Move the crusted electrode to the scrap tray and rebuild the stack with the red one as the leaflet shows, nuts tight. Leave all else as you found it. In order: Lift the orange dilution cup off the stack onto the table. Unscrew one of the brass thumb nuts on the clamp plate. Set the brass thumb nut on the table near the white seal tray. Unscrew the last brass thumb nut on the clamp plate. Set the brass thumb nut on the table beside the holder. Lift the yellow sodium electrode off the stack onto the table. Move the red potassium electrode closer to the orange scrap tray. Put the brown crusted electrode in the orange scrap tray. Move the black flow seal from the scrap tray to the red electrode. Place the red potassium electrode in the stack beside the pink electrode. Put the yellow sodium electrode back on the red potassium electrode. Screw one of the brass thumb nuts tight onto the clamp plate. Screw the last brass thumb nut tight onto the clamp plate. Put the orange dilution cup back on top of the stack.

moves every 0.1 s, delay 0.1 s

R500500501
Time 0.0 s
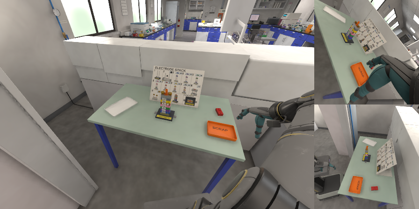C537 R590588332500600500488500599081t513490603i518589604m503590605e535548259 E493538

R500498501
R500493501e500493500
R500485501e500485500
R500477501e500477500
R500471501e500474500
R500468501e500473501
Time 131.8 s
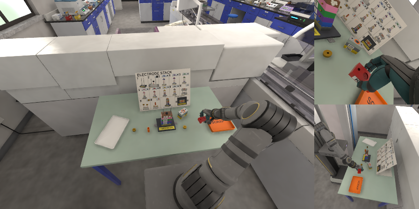C547 R580668371500600500474500597030t512517604i520559605m504560605e571564297 E492548

hold
hold
hold
hold
R500487500500505500500
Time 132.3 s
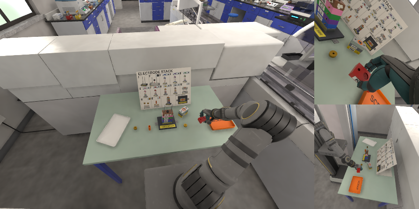C547 R580668371500600500474500597030t511517604i520559605m504560605e571564296 E492548

R500472501500511500500
R500452501500522500500
R499439500499530500500
R499436501499535500500
R498439502500536500500
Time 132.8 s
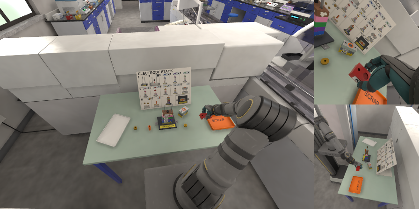C547 R580655371500600499495501600030t511517604i520559605m504560605e560556293 E492548

R498446503501534500500
R498456504501529500500
R499473505500526500500
R499499507500526499500
R498527508499530500500
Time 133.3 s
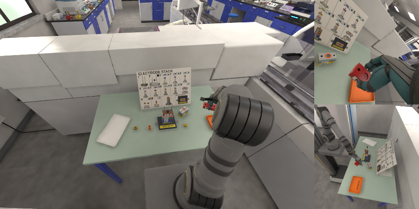C547 R579634372499600500541500591030t511517604i520559605m504560605e540548287 E492548

R497552508499538500500
R497566507500544499500
R498573507500547498500
R498573507501546497500
R499573505501541498500
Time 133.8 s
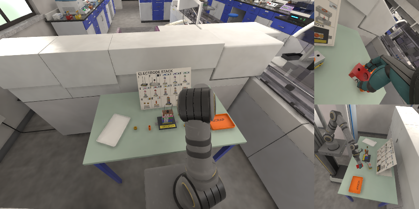C547 R578657375499600499586501550030t511517604i520559605m504560605e518565312 E492548

R499567503501532499500
R500553501500520500500t505533488i498482494m501483493
R500536499500511500500
R500518499
R501507499
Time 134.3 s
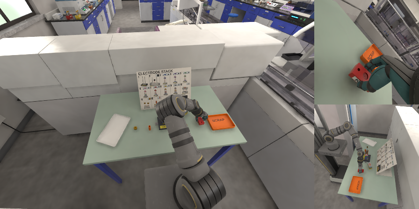C547 R578680376500600500599500515030t512517604i520559605m507560605e512585323 E492548

Rm498484494
hold
hold
hold
hold
R500500500
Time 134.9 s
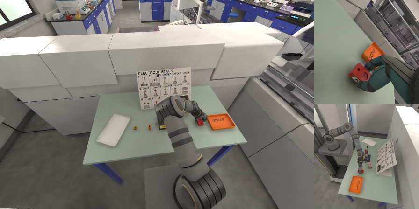C547 R578681376500600500599500514030t512517604i520559605m506560605e512586323 E492548

R500502500
R500503500
R500504500
R501504500500500501500t506533488
R501505500
R501506500
